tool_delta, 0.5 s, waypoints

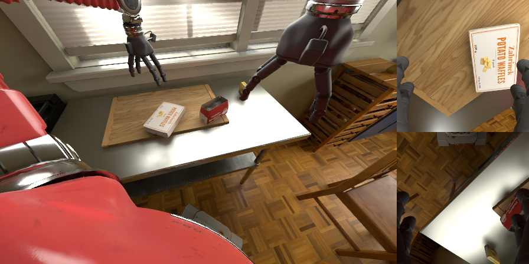R 180 185 245, 0 100 0, -86 0 50, 126, tips 18 -74 147, 18 74 147, -18 74 147, -18 -74 147. L -215 282 545, 0 100 0, 86 0 -50, 126, tips 18 74 147, 18 -74 147, -18 -74 147, -18 74 147. Camera 1366, 0 77 64, 100 0 0

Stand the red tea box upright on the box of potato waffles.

R500500500 L513529505500501503486t500489500i500511500m500511500r500489500
